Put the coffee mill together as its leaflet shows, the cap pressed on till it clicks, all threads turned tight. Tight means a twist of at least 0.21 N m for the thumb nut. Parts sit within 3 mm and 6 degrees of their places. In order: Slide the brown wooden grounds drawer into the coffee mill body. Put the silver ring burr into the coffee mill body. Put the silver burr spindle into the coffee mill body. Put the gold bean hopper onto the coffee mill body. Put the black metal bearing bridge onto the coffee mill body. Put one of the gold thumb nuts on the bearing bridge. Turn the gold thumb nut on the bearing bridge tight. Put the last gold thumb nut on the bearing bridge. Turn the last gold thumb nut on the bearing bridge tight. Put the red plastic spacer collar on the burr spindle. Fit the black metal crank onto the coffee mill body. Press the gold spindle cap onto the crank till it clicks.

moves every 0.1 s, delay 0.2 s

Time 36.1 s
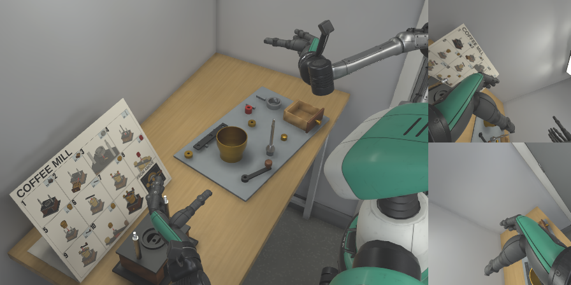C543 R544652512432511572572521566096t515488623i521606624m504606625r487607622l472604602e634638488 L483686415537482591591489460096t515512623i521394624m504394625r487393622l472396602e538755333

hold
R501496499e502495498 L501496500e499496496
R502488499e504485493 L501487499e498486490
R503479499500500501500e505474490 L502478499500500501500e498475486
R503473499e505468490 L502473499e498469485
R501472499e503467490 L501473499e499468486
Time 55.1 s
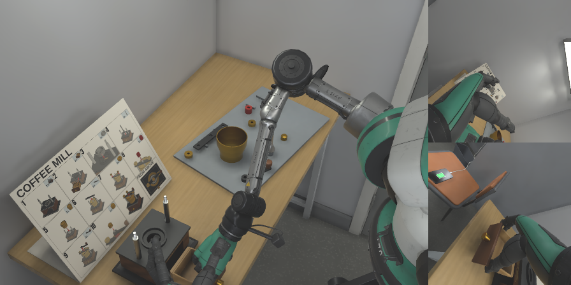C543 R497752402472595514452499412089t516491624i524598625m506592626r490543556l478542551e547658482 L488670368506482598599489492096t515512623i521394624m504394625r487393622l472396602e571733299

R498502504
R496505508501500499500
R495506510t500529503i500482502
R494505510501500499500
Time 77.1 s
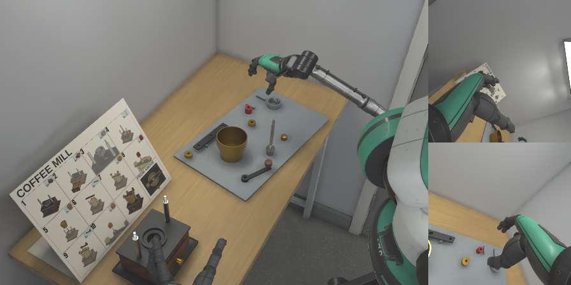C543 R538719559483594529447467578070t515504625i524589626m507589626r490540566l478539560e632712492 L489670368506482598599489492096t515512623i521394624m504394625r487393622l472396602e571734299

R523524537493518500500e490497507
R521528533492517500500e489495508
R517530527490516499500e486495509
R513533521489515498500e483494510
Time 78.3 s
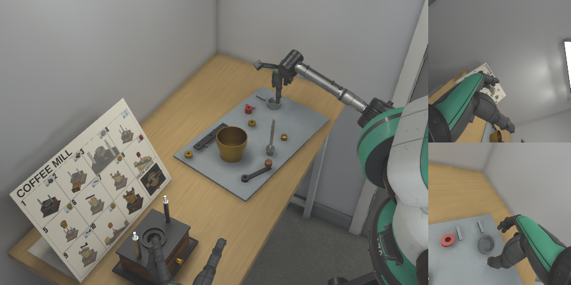C543 R556751586499600501502499600070t515504625i524589626m507589626r490540566l478539560e616708500 L489670368506482598599489492096t515512623i521394624m504394625r487393622l472396602e571734299

hold
R498507500
R497514501
R497519501500499500500
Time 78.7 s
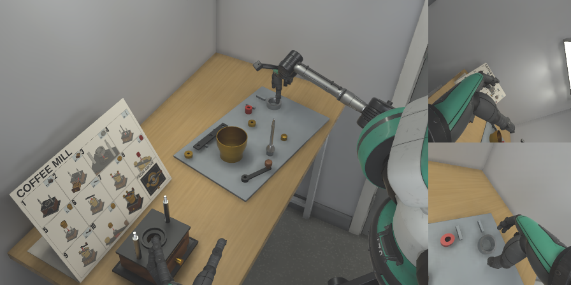C543 R556751586499600501502500600070t515504625i524589626m507589626r490540566l478539560e615708500 L489670368506482598599489492096t515512623i521394624m504394625r487393622l472396602e571734299

R497520501
R498518500
R499513500500500500500
R500507499
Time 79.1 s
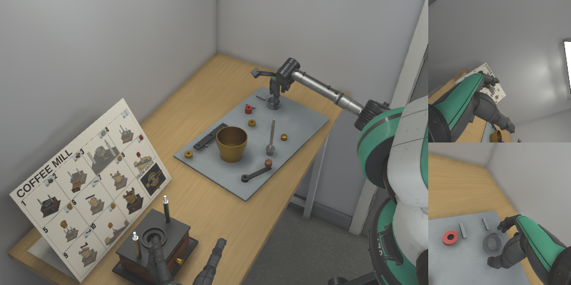C543 R554760587500600500501500600070t515504625i524589626m507589626r490540566l478539560e614709499 L489670368506482598599489492096t515512623i521394624m504394625r487393622l472396602e571734299

hold
hold
Rt500501500i500499500m500497500
Rt500507500i500493500m500492500
Rt500510500i500489500m500488500
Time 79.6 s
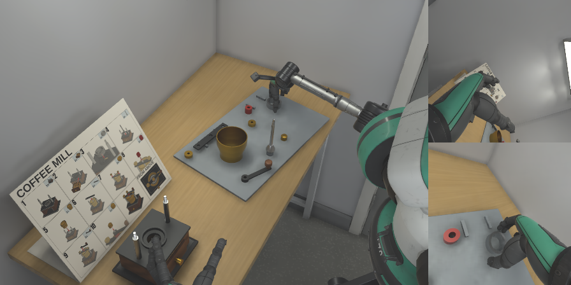C543 R554762586500600500501500600070t515504625i524589626m507589626r490540566l478539560e613710499 L489670368506482598599489492096t515512623i521394624m504394625r487393622l472396602e571734299

Rt500510500i500489500m500488500
Rt500509500i500496500m500495500
Rt500498500i500495500m500501500
Rt500503500i500498500m500497499l501500499
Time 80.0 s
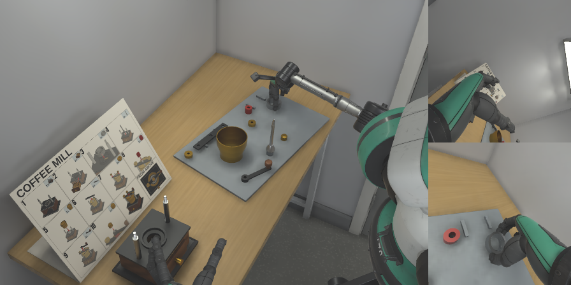C543 R554762586500600500501500600050t515513625i524578626m507578626r490540566l478539560e613710499 L489670368506482598599489492096t515512623i521394624m504394625r487393622l472396602e571734299

Rt500509499i499495499m500494498r500500497l501500497
R500499500t501515498i499494499m499492498
R500496500r500500497
R500492500t501515498i500492499m500491499r500500497l500500498e502495503
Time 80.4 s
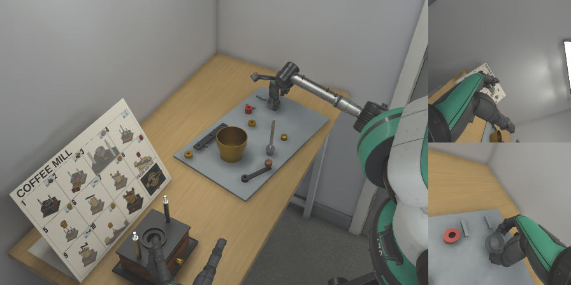C543 R554762586500600500501500600049t515513625i524577626m507577625r490540564l479539558e613710499 L489670368506482598599489492096t515512623i521394624m504394625r487393622l472396602e571734299

R500488500l500500498
R500485500m500491498r500500497l501500498
R500483500t500515498i499492499r500500497l501501498
R500483500
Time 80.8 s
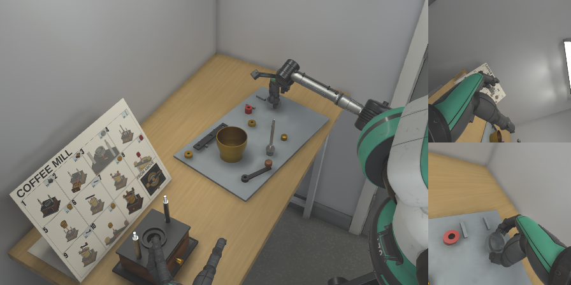C543 R554759586500600500501500600047t516514625i524576626m506576626r490540561l479540555e614709499 L489670368506482598599489492096t515512623i521394624m504394625r487393622l472396602e571734299

R500489500r500501497l500500498
Rl500500498
hold
hold
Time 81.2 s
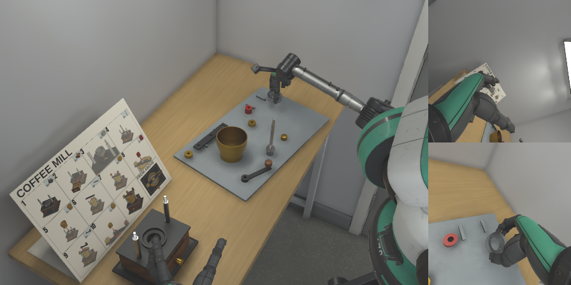C543 R554754586500600500501500600047t515514625i524576626m506576626r491541558l479540553e614708500 L489670368506482598599489492096t515512623i521394624m504394625r487393622l472396602e571734299

R499503491503499501500r499501499l500501499
R495506480508497502500
R486504468512495504500
R474496461514494505500r500502499l500501499
R466488460513494505500e512512487
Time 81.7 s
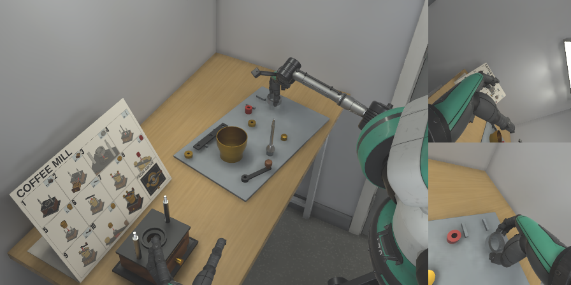C543 R553756583498600505499495600047t515514625i524576626m506576626r490542556l479541551e618711497 L489670368506482598599489492096t515512623i521394624m504394625r487393622l472396602e571734299

R462483463510493505500e504506494
R461480465507493505500e498503499
R462479467505493504500
R462477468504493503500
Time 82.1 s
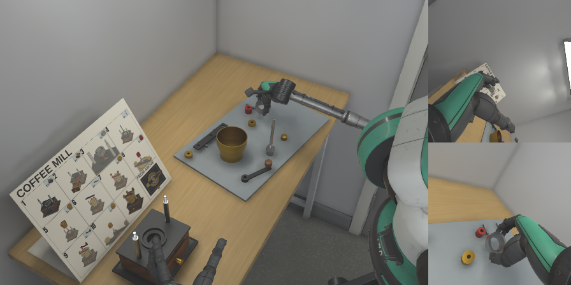C543 R540752568490597523491476597047t515514625i524576626m506576626r490543556l478542551e623717492 L489670368506482598599489492096t515512623i521394624m504394625r487393622l472396602e571734299

R461477468502492503500
R461477467501492503500
R462478467500493502500e481493510
R462478466500493502500e479490511
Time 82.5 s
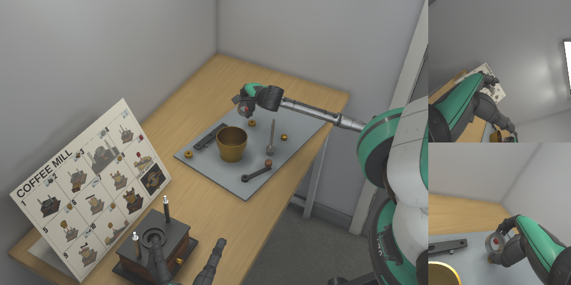C543 R524743554482594528483469594047t515514625i524576626m506576625r490543556l478542551e619717493 L489670368506482598599489492096t515512623i521394624m504394625r487393622l472396602e571734299

R462480465500493502500
R463481465499493502500
R463482464499493501500
R463482463499492501500
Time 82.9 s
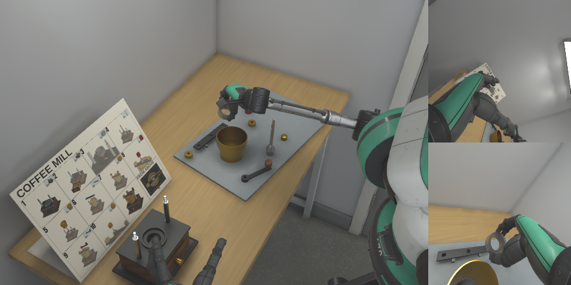C543 R508734540477594526474468591047t515514625i524576626m506576625r490543556l478542551e610714497 L489670368506482598599489492096t515512623i521394624m504394625r487393622l472396602e571734299

R464483462499492502500
R465486460498492502500
R466488459498493501500e468499497
R467489458498493501500
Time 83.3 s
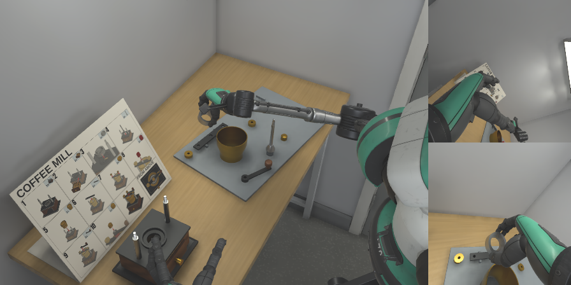C543 R493728524473594523466469588047t515514625i524576626m506576625r490543556l478542551e598711499 L489670368505482598599489492096t515512623i521394624m504394625r487393622l472396602e571734299

R467490457499493501500
R468492456498492501500
R470494455498492501500
R472497454498493501500
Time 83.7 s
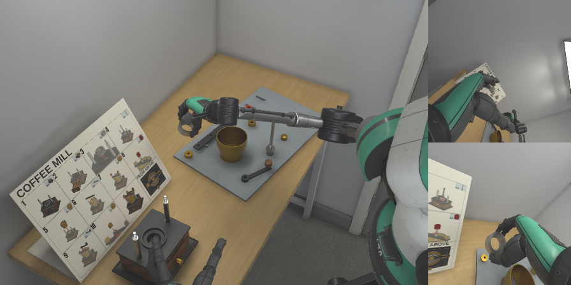C543 R479723507470594518457470585047t515514625i524576626m506576625r490543556l478542551e584712495 L489670368506482598599489492096t515512623i521394624m504394625r487393622l472396602e571734299

R473498452498493501500
R474500451498492500500
R476502451498492500500
R479505450498493499500e477502478
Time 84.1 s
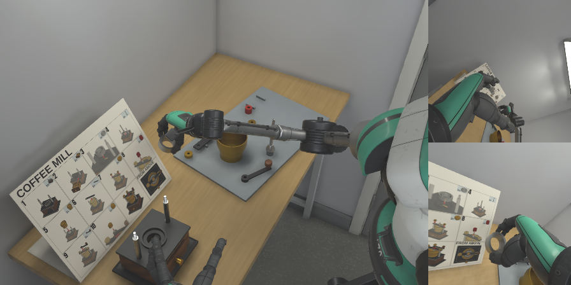C543 R466722487468594512449472581047t515514625i524576626m506576625r490543556l478542551e570716487 L489670368506482598599489492096t515512623i521394624m504394625r487393622l472396602e571734299

R482506449498493498500
R485507449498493497500
R488510448498493495500
R492511447498493492500
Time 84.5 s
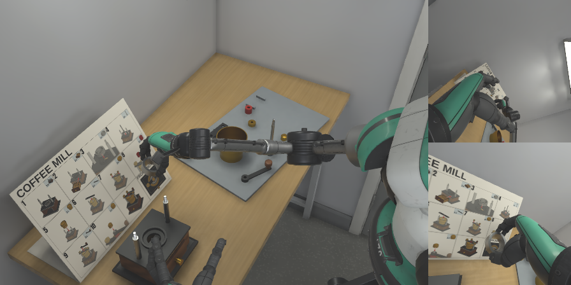C543 R457724466469595507440475576047t515514625i524576626m506576625r490543556l478542551e560717477 L489670368506482598599489492096t515512623i521394624m504394625r487393622l472396602e571734299

R497512447498493490500
R504513448499493487500
R510513451499493485500e484495475
R515511461500494485500
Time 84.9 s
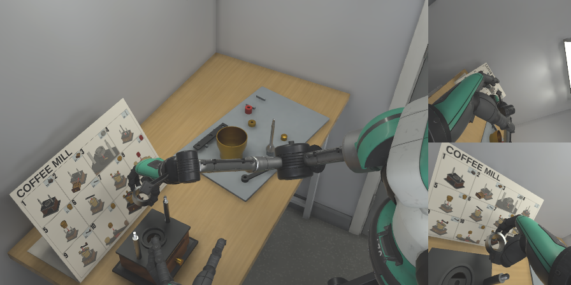C543 R454729444479598501430484570047t515514625i524576626m506576625r490543556l478542551e552718465 L488670368505482598599489492096t515512623i521394624m504394625r487393622l472396602e571734299

R518510473500495488500
R513512486500497493500
R506515495500499497500
R501510500
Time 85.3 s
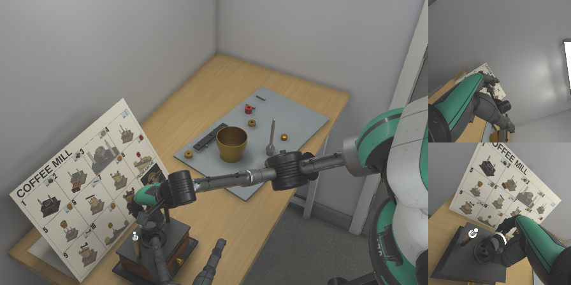C543 R460734428499600501423499564047t515514625i524576626m506576625r490543556l478542551e547717456 L488670368506482598599489492096t515512623i521394624m504394625r487393622l472396602e571734299

R500503500
hold
hold
R500499500500500501500
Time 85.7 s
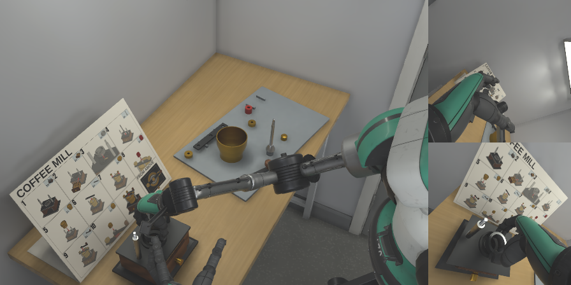C543 R462739427501600501422501563047t515514625i524576626m506576625r490543556l478542551e548718455 L488670368506482598599489492096t515512623i521394624m504394625r487393622l472396602e571734299

R498500498500500502500
R498502498
R499503498500500501500
R500504500t502515498i498492499m501492498
R500504500
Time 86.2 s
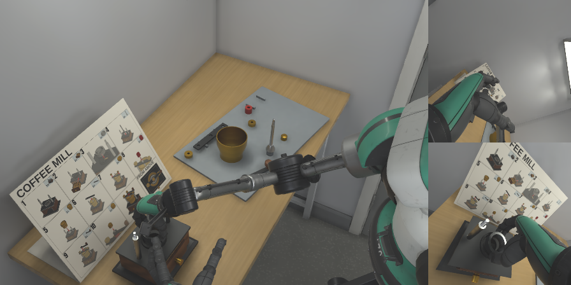C543 R461739426500600501422499563047t515514625i524576626m506576625r490543556l478542551e548718455 L489670368506482598599489492096t515512623i521394624m504394625r487393622l472396602e571734299

R500504500
R500503500
R501503500
R500504500
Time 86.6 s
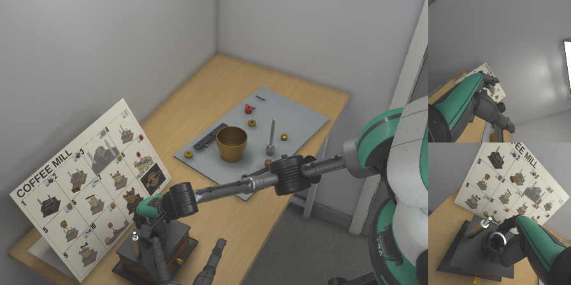C543 R461741426499600501422499563047t516514625i523576626m507576625r490543556l478542551e549719455 L489670368506482598599489492096t515512623i521394624m504394625r487393622l472396602e571734299

R500504500
hold
R500499499
hold
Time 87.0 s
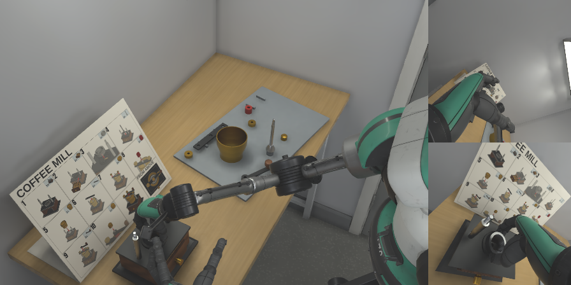C543 R461742426499600501422499563047t516513625i523576626m507575625r490543556l478542551e549720455 L489670368506482598599489492096t515512623i521394624m504394625r487393622l472396602e571734299

Rt500516498i499493499
hold
hold
hold
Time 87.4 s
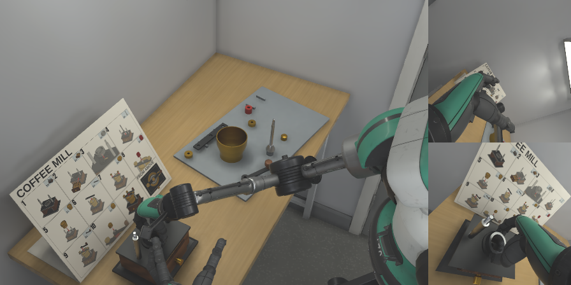C543 R461742426499600501423499563048t516513625i523576626m507576625r490543556l478542551e549720455 L489670368506482598599489492096t515512623i521394624m504394625r487393622l472396602e571734299

R500500499501500498500
R499501499504500496500
R499501499506500495500
R500502499505500495500
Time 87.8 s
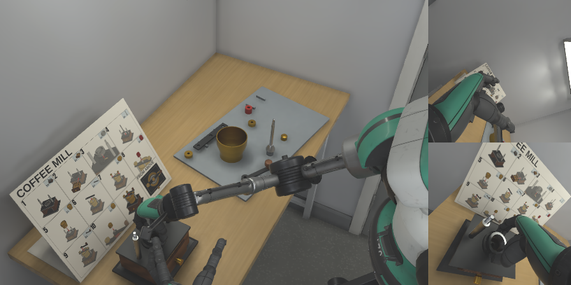C543 R461742426500600501422499563047t515513625i523576626m507576625r490543556l478542551e549719455 L489670368506482598599489492096t515512623i521394624m504394625r487393622l472396602e571734299

R500503499
R500499500499500500500
R501500501
R501500501499500501500
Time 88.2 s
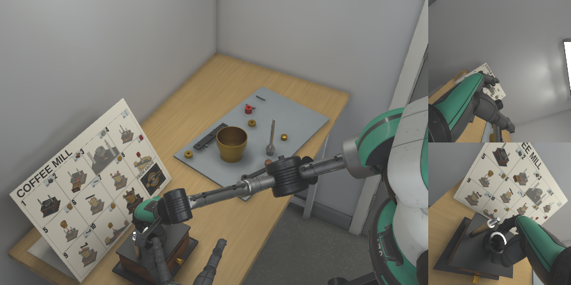C543 R461742426505600507423499563048t515513625i523576626m507576625r490543556l478542551e546717452 L489670368506482598599489492096t515512623i521394624m504394625r487393622l472396602e571734299

hold
hold
hold
Rt501513498i499494499m500494499
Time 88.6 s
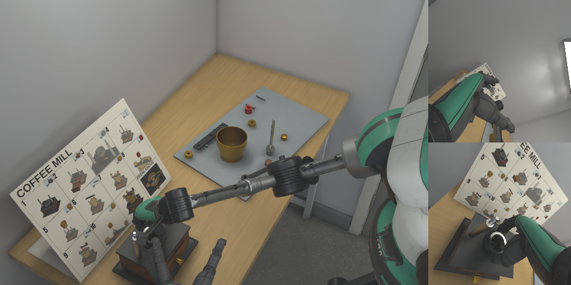C543 R461742426504600506422499563048t515513625i523576626m507576625r490543556l478542551e547718453 L489670368506482598599489492096t515512623i521394624m504394625r487393622l472396602e571734299

Rt500505500i500498500m500498500
Rt500499500i500501500m500501500
Rt500499500i500501500
Rt500499500i500502500m500502500
Rt500498500i500503500m500502500
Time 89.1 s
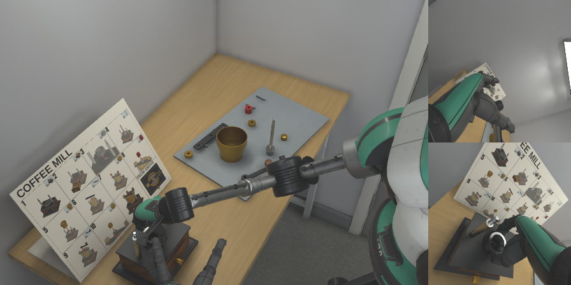C543 R461742426504600506422499563049t515512625i524576626m507576626r490543556l478542551e547718453 L489670368506482598599489492096t515512623i521394624m504394625r487393622l472396602e571734299

Rt500495500i500506500m500506500r500499501l500500501
Rt500493500i500508500m500509500r500498504l500498504
Rt500497500l500499503
Rm500504500r500498506l500499504
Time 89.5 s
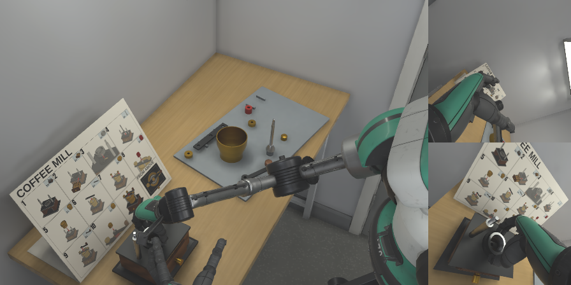C543 R461742426504600506422499563058t515508625i524582626m507581626r490543556l478542551e547718453 L489670368506482598599489492096t515512623i521394624m504394625r487393622l472396602e571734299

R500499500i500498500m499497500r500499507l501498506
R500491500499500501500t500507500i500492500m499490500
R500480500499499502500t500511500i500489500m500488500
R501471500498498507500t500511500i500489500m500487500l500500501
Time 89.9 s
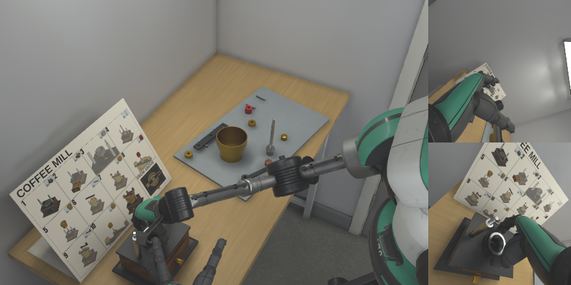C543 R461742426504600506422499563063t515507625i524585626m506585626r490540564l478539558e547718453 L489670368506482598599489492096t515512623i521394624m504394625r487393622l472396602e571734299

R502467502497496513500t500510500m500494500
R504462508497494517500t500509500i500494500m500495500
R507458514498492517500t500502499i500497499m500497499
R511458522500492515500t500501500i500497500
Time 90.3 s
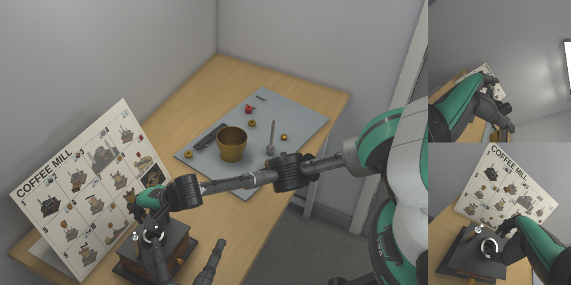C543 R461730426490600502421491560038t515519625i524573626m506572626r490540566l479539559e548718456 L489670368506482598599489492096t515512623i521394624m504394625r487393622l472396602e571734299

R514460530502492512500t500501500e518495537
R518465538503492508500t500508499i500496500m500497499r500500499l500500499
R521471542504492505500t500503500i500499500m500500501r500500501l501500500
R525478544505492503500m500501501
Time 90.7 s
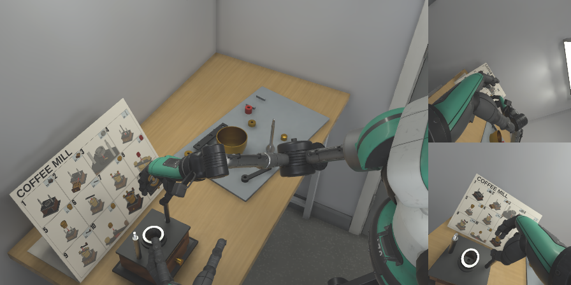C543 R464714434472596501418476552033t515522625i524569626m506569625r490540566l479539559e555718469 L489670368506482598599489492096t515512623i521394624m504394625r487393622l472396602e571734299

R527483545506492501500r500500501l500500501
R529488545506492499500i500501500
R531490545506493498500
R533493544507493498500
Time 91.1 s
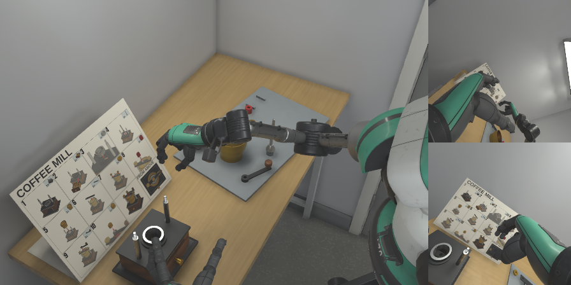C543 R475704455467594504413467538029t515525625i524568626m506569626r490540566l479539560e567715485 L489670368506482598599489492096t515512623i521394624m504394625r487393622l472396602e571734299

R534495543507492498500
R535497541507492497500
R536498541506493497500
R537501541506493496500
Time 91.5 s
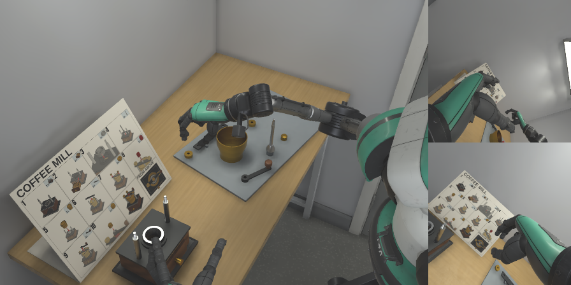C543 R489702473468594510409467525029t515525625i524569626m506569626r490540566l478539560e587709498 L489670368506482598599489492096t515512623i521394624m504394625r487393622l472396602e571734299

R538503541506493495500
R539504540506493495500
R540505539505493494500
R541507538505493493500
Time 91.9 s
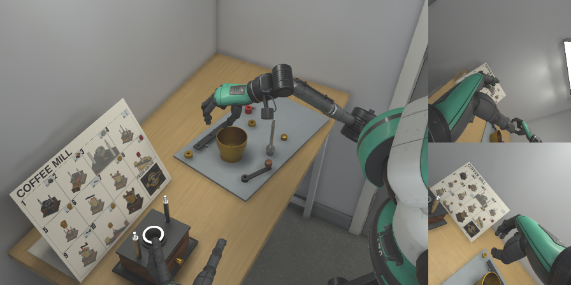C543 R504702490471595515405470512029t515525625i524569626m506569626r490540566l478539560e604714497 L489670368506482598599489492096t515512623i521394624m504394625r487393622l472396602e571734299

R542508537504493493500
R542510535502493492500
R542512535500493490500
R542514534496492488500
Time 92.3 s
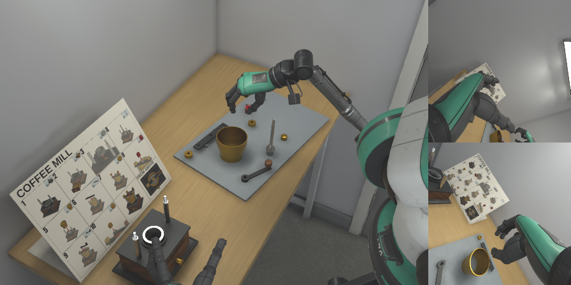C543 R521704505477596518403477499029t515525625i524569626m506569626r490540566l478539560e615721491 L489670368506482598599489492096t515512623i521394624m504394625r487393622l472396602e571734299

R541517532493492487500
R536520527490493488500
R528523521489494489500e508492504
R517523513491496492500e513490504
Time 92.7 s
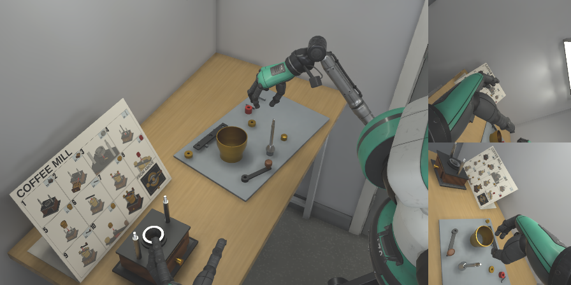C543 R539710519491599511401492489029t515525625i524569626m506569626r490540566l478539560e620721490 L489670368506482598599489492096t515512623i521394624m504394625r487393622l472396602e571734299

R508520506494498495500e511493502
R503512501
R501505500499500499500
R500501500
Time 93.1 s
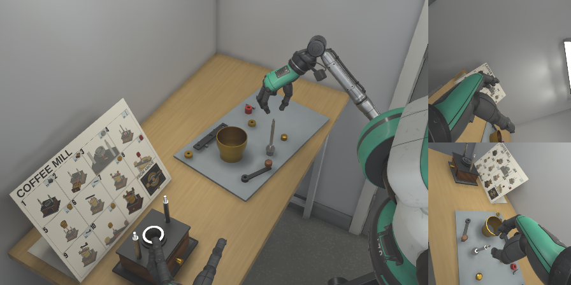C543 R545719523500600500401500484029t515525625i524569626m506569626r490540566l478539560e624718491 L489670368506482598599489492096t515512623i521394624m504394625r487393622l472396602e571734299

hold
R500501500
R501510500
R502521501
R502530501501499500500
